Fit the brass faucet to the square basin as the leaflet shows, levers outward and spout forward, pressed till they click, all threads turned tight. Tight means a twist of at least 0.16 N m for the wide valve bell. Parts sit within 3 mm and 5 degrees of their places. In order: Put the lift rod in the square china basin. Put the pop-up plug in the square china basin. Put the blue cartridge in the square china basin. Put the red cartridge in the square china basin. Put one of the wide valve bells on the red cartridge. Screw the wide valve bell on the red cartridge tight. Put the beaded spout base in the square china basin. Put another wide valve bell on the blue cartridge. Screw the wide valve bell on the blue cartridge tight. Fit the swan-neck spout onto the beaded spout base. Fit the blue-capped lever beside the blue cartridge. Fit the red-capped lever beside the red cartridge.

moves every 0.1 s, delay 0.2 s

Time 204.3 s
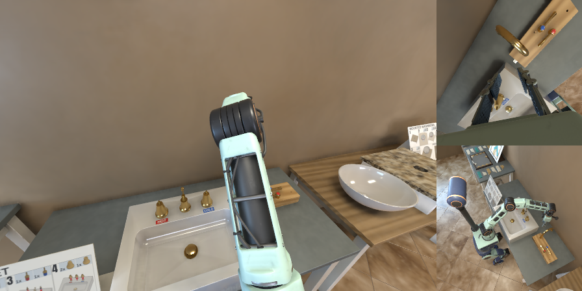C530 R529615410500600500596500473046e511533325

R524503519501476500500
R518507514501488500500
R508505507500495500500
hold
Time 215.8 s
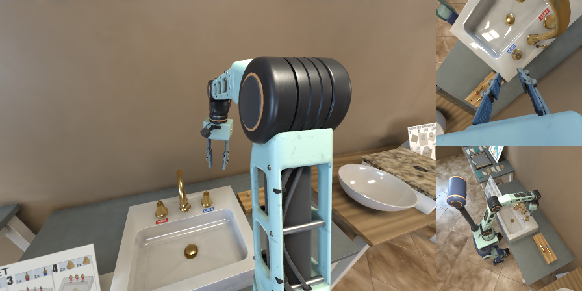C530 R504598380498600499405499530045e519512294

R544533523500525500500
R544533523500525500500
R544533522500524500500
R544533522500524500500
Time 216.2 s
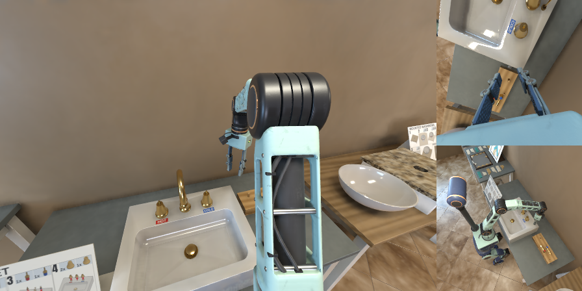C530 R524613390497600499423499564044e523517305

R546534523500524500500
R544533523500523500500e511525530
R544533523500522500500
R544533523500520500500
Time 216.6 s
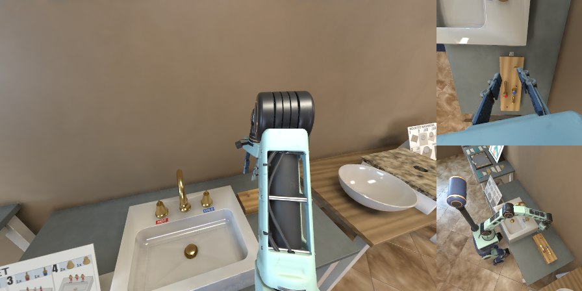C530 R544628399496600499451499587044e529525318

R545533523500519499500
R543534522500517499500
R541534521500515500500
R539534519500512500500
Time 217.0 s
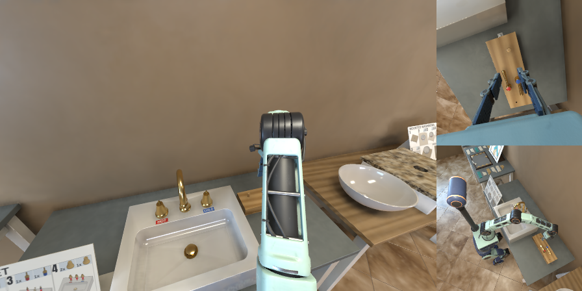C530 R563643409496600498480501598045e536540331

R527528514501508500500
R515520509
R505509505
hold
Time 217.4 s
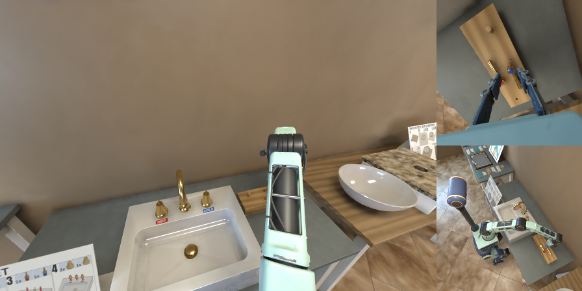C530 R578656415495600498496502600045e546558340

hold
hold
R500500500
R500500500500501500500
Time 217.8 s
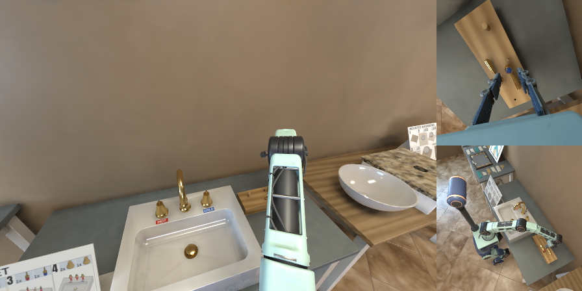C530 R579658416496600499495501600045e547560341

R500501500500499500500
R500503500500494500500
R501506500500490501500
R501508500499487501500
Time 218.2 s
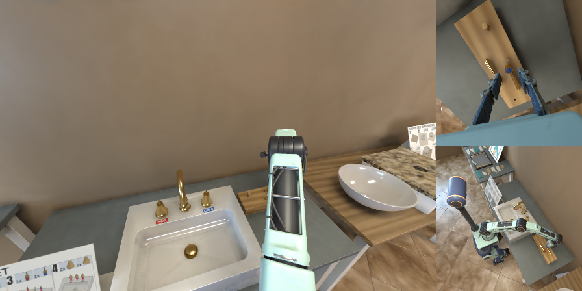C530 R578658416496600499494501600044e547560341

R500512499499489501500
R499518499500493501500
R500518500
R500516499
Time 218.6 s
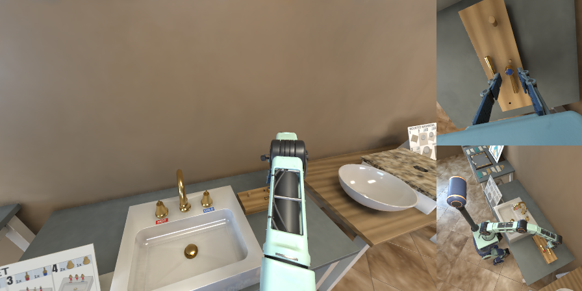C530 R579663416494600497477502597044e549563342

R499510500
R500505500
R500502500
hold
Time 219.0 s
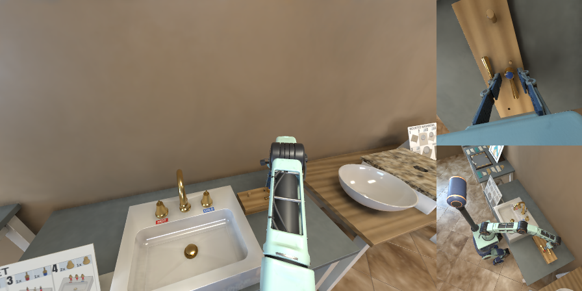C530 R578669416494600497476501597044e550566343

hold
R500500500500500500460
R500500500500500500460
R500500500500500500460
R500500500500500500466
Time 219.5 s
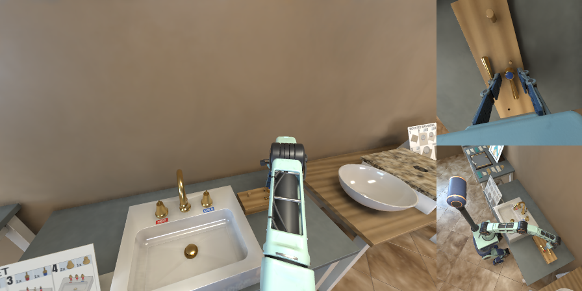C530 R578669416494600497476501597043e550566343

hold
hold
hold
hold
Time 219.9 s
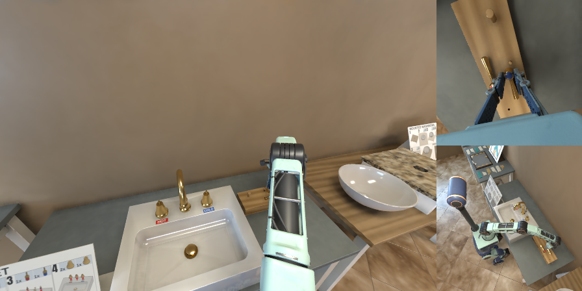C530 R578669416494600497476501597026e550566343

R500490500
R499479500
R494467498
R486463494e485471492
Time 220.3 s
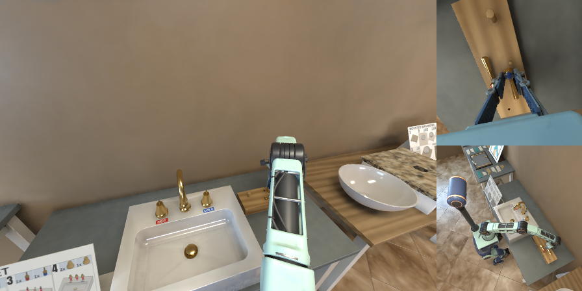C530 R578668416494600497476501597025e550565342

R470465487500499499500e474460487
R454473480
R446476477499500498500
R446476477
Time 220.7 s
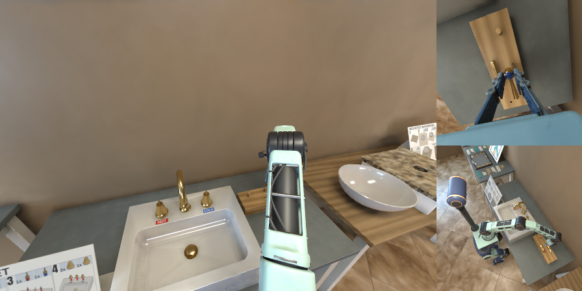C530 R571654413494600498476501597025e543553338

R447478477500500499500
R446478477
R447477477499499499500
R446478477499499499500
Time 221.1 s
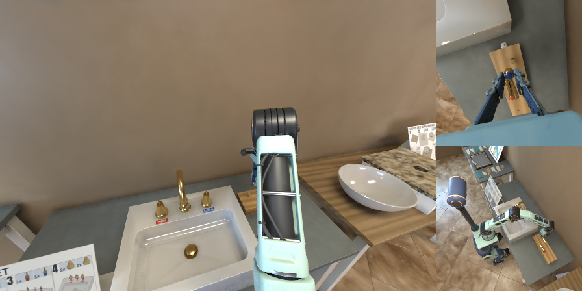C530 R548643403497600499476500597025e529535327

R446478477
R447477477500500499500e477483473
R448478477e478485474
R446479477499500499500
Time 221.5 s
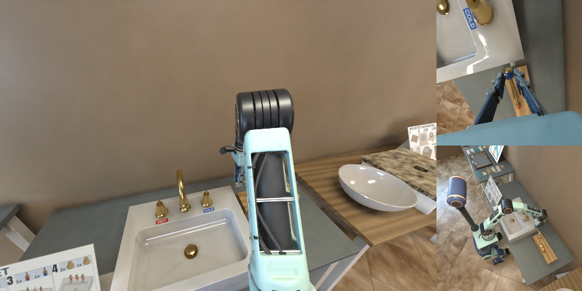C530 R524633393498600499475500597025e519524315

R448481478
R452484480500500500500
R462492483
R476499489
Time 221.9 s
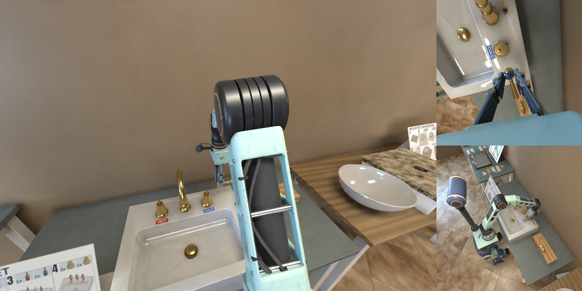C530 R500624384500600499475501597025e510518304

R489501496
hold
R500500500
hold
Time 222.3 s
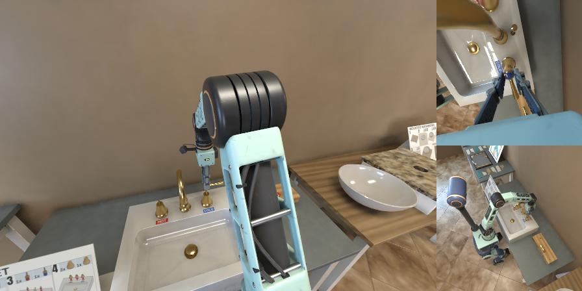C530 R488622379500600500475500597025e507516301

hold
R501502500500500499500
R501504500
R501506500500500499500
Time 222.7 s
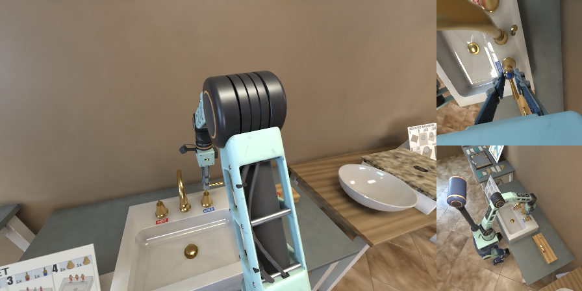C530 R488623379500600500475500597025e508516301

R501505499
R500505499500500499500
R500505500
R500506500
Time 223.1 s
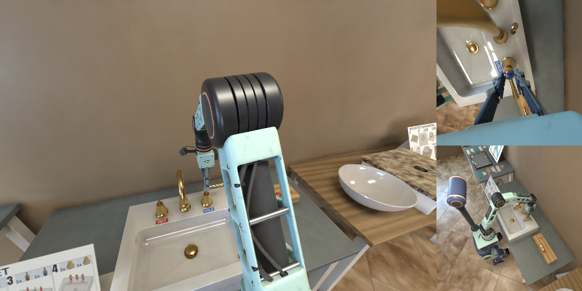C530 R489625379501600500475501597025e507517301

R501506500
R500505500
R500505500
R500505500
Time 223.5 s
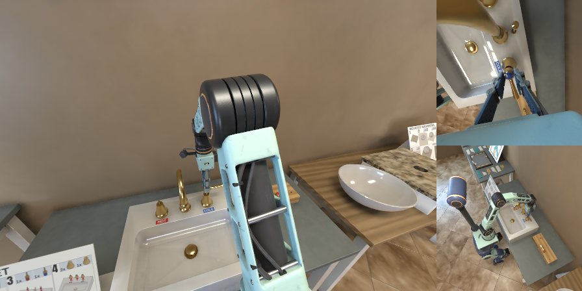C530 R489627379502600499475501597025e506518303

R500505500
R500505500
R500505500
R500505501
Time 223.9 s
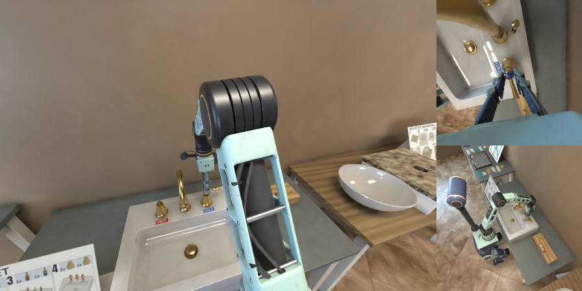C530 R489630379502600499475501597025e506518304

R500506501
R500509501
R500511501
R500513501
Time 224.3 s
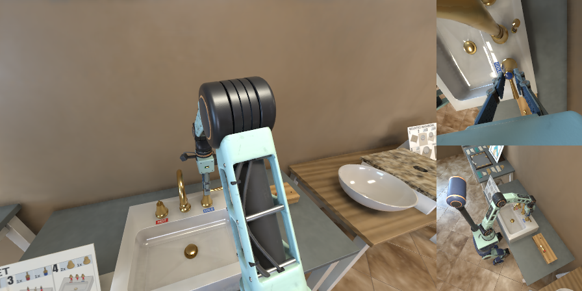C530 R489631379502600499475501597025e506519305

R500514501
R500500502
hold
hold
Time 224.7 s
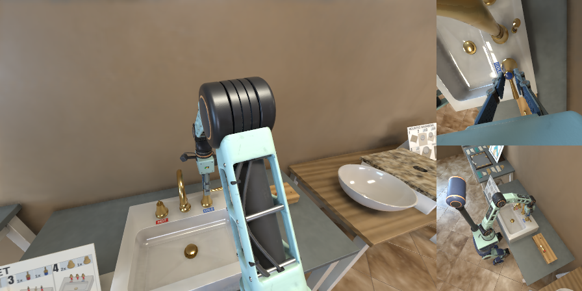C530 R488631379501600500475501597026e505519305

hold
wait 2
R500498501
R500497501
hold
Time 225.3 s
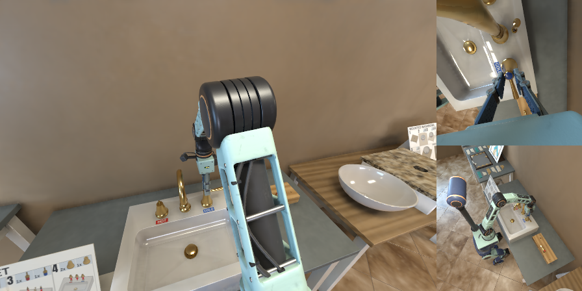C530 R489631379502600499475501597025e506518304

hold
R500499501500500500519
R500500501
hold
hold
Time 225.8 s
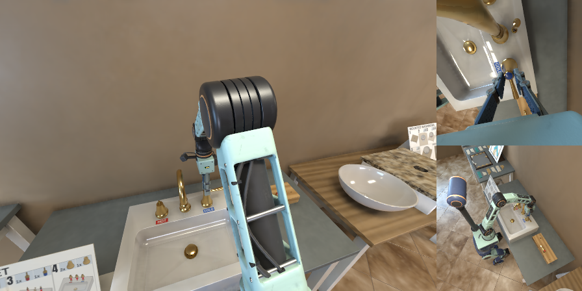C530 R489631378502600499475501597026e506518304

hold
hold
hold
R500491500
R502479501500502500500
